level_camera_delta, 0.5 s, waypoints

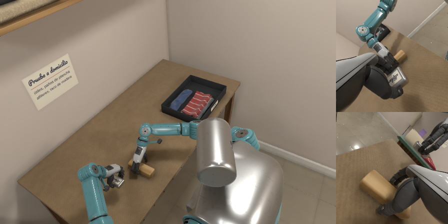R -213 1168 827, 1 100 0, -51 0 -86, 74, tips 15 2 124, 21 91 125, 4 91 126. L -309 1064 674, 0 100 0, -52 0 -85, 45, tips 15 -17 124, 21 -77 125, 4 -78 125. Base. Camera 2006, -4 68 74, 100 6 0

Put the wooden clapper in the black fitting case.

R500508500500500500497t500503500i499499500m501499500 L500500500500500500485t501485497i500510498m500505499 B500501500
